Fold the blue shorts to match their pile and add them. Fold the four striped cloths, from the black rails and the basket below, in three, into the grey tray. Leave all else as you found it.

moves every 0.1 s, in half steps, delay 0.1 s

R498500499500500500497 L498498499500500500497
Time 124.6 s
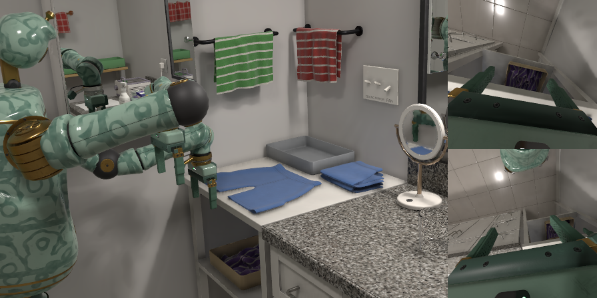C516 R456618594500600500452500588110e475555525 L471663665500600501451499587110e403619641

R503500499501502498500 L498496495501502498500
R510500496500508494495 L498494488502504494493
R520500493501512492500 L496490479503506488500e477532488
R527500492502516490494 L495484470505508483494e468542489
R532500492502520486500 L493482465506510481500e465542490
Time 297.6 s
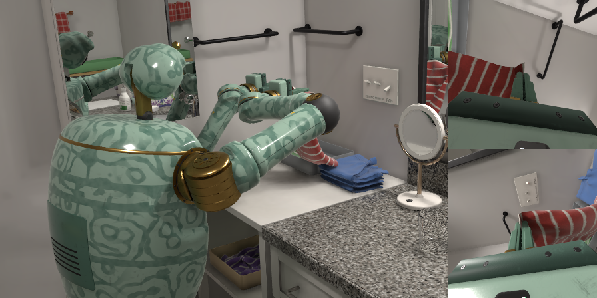C516 R555581659579497561503600501002e548575566 L538581703574497567497400499002e453639656

B481497492
hold
hold
hold
hold
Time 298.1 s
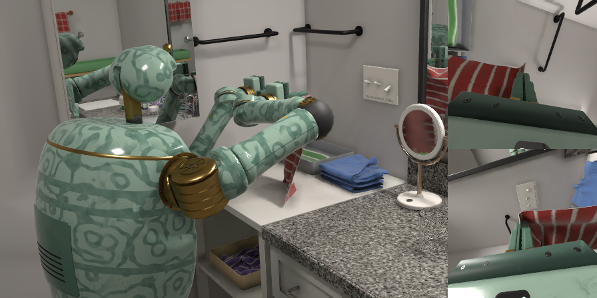C516 R553581652580497560503600500002e543575556 L537581696576497565497400499002e450639648

hold
hold
hold
hold
hold
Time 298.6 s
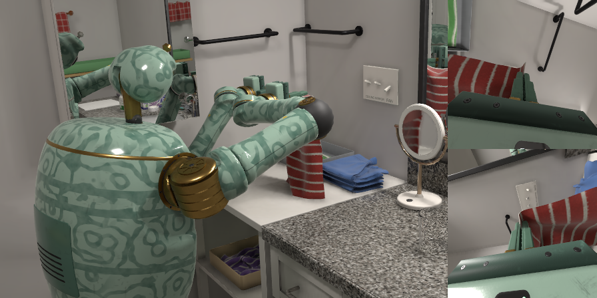C516 R553581652580497560503600501002e543575556 L537581695576497565497400499002e450639648

hold
hold
hold
hold
hold
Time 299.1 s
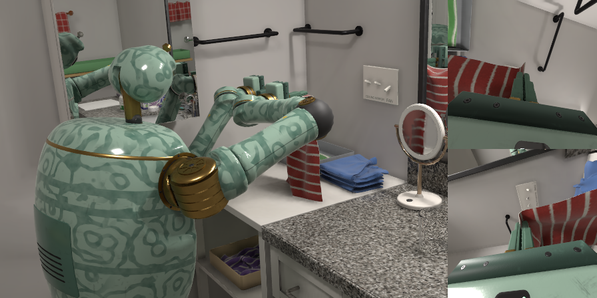C516 R553581652580497560503600501002e543575556 L537581695576497565497400499002e450639648

hold
hold
hold
hold
hold
R498496499e502508501 L498496499
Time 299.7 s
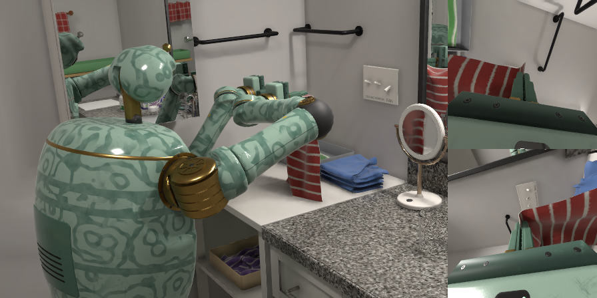C516 R553581652580497560503600501002e543575556 L537581695576497565497400499002e450639648

R496484498e506532500 L497484497e495484502
R497464497503500499500e506546500 L497466497e490464504
R498450495e498542499 L495450496e488448504
R498444495e490534502 L497444497500500500500e490442502
R499450497e485524505 L499450497e491446501
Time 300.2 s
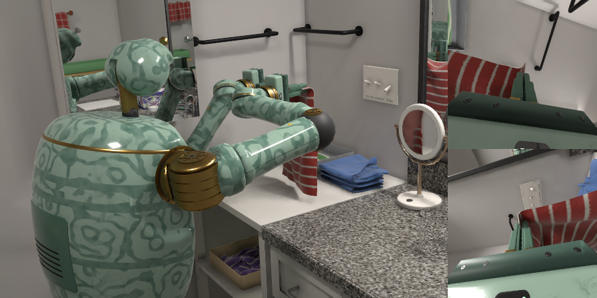C516 R553574652580497560503600501002e543583556 L536574695576497565497400499002e448631649

R501456498e483514504 L501458498e489450500
R500460500e481508503 L500462500e487452499
R500462500e479508504 L500462500e487454499
R500464500e475512507 L500466500e488456497
R500472500e471518507 L502472501e486458496
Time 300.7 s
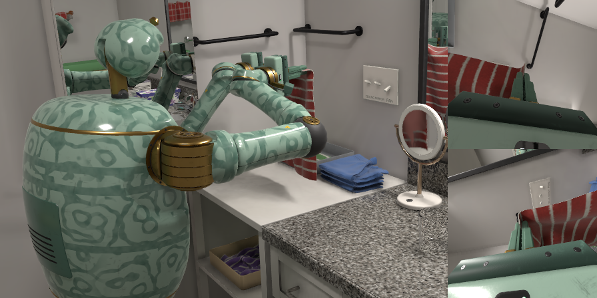C516 R553562652580497560503600501002e538586557 L536562695576496565496400499002e446617649

R502486501e469528507 Le486470498
R502496501e477530508 L500498500
R502502501500502500500
R501500498
R499496497
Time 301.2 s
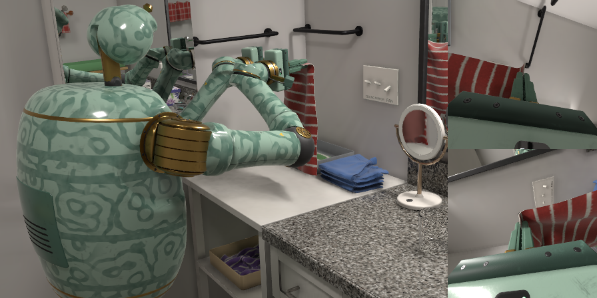C516 R553559652580497560503600501002e532592559 L537559695576497565497400499002e443611649

hold
hold
R508502501498498504500 L506502500498502504500
R520508504498498506500 L514508504497502507500
R532512507497498507500 L522514505496502509500
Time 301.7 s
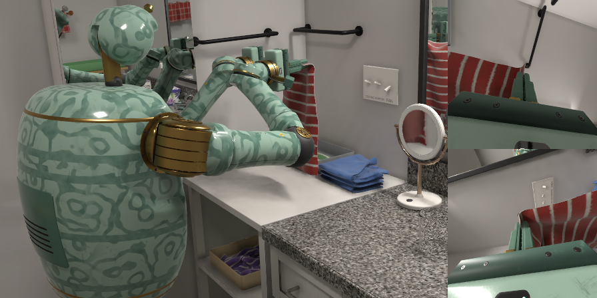C516 R554559652580498560502600500002e532592559 L537559696576498565498400500002e443610649

R537518509495498511500 L526518504494504510500
R541522511492498514500 L530520506493504512500
R545522512492496514500 L534522508492504514500
R547520511495496513500 L534522508492504514500
R548520509495496513500 L532522507492504514500
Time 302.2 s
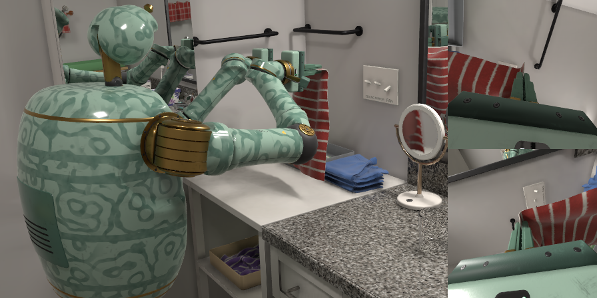C516 R565564655579510561492600495002e534590557 L545564698577510563508400505002e447604649

R544520510492498514500 L530520506494504515500
R539518510493498512500 L528518505495504513500
R530514506496498509500 L522514505494502508500
R523510503497498507500 L514510504495502507500
R513504501 L506504500
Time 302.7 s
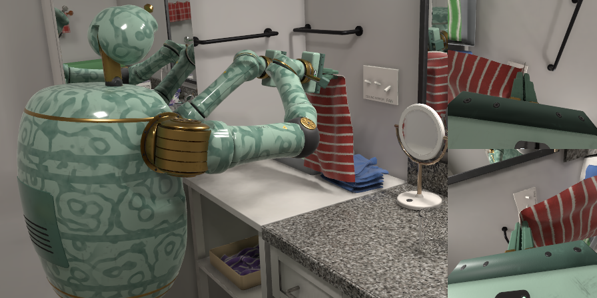C516 R576570658575522562481598489002e535586557 L553570700577522559520403511002e452596648

hold
hold
hold
hold
hold
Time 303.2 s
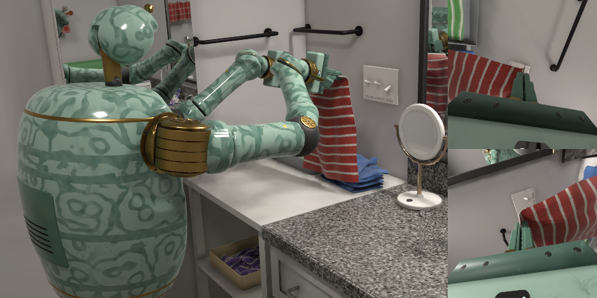C516 R578571658575523562479597488002e535585557 L554571700577524559521403512002e452595648

hold
hold
hold
hold
hold
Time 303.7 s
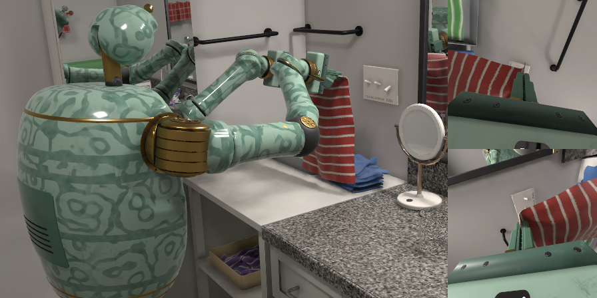C516 R578571658575523562479597488002e535585557 L554571700577524559521403512002e452595648

hold
hold
hold
hold
hold
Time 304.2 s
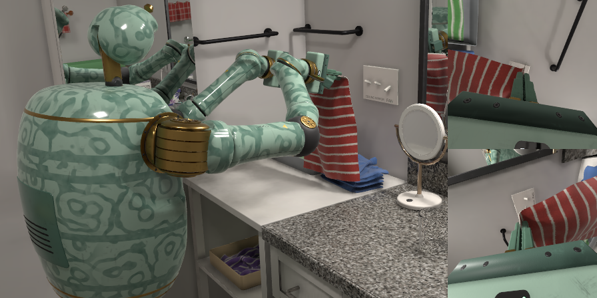C516 R578571658575523562479597488002e535585557 L554571700577524559521403512002e452595648

hold
hold
hold
hold
hold
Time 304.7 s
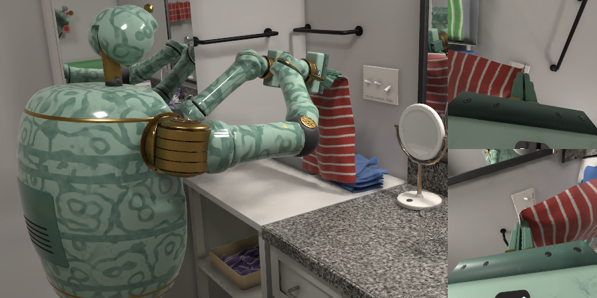C516 R578571658575523562479597488002e535585557 L554571700577524559521403512002e452595648

hold
hold
hold
hold
hold
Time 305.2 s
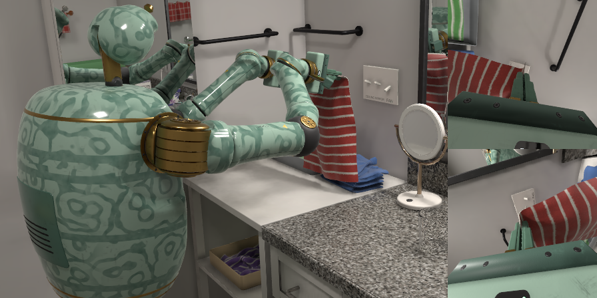C516 R578571658575523562479597488002e535585557 L554571700577524559521403512002e452595648

hold
hold
hold
hold
hold
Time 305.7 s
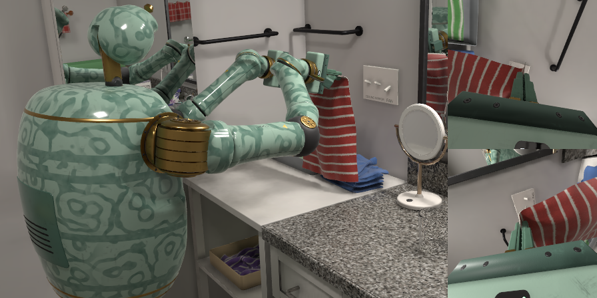C516 R578571658575523562479597488002e535585557 L554571700577524559521403512002e452595648

hold
hold
hold
R498510499499500502500 L498510499499500502500
R498522499 L498522499
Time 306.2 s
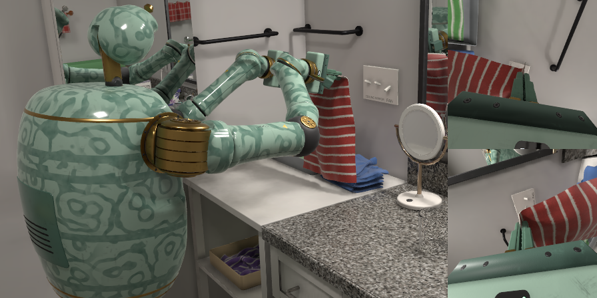C516 R578571658575523562479597488002e535585557 L554571700577524559521403512002e452595648

R498534499498500504500 L498534499498500504500
R494542498496500505500 L495540496498500506500
R486542492495500507500e502518490 L486542492497500507500
R479542487494500508500e503520488 L477542488494500508500
R472540484496500509500e501526487 L469540485494500508500
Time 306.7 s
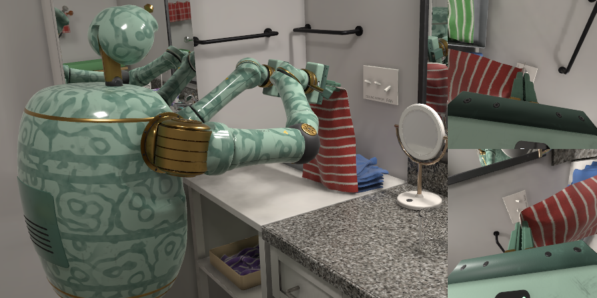C516 R577580657574528562475596486002e535590556 L553580700576528558525404514002e450600648

R468540482496500509500 L468540484496500509500
R469538481495500507500 L468538482497500507500
R469538481495500507500 L466538482495498507500
R466540482494500508500 L466538482495498507500
R466538482494502508500 L466536484494500508500
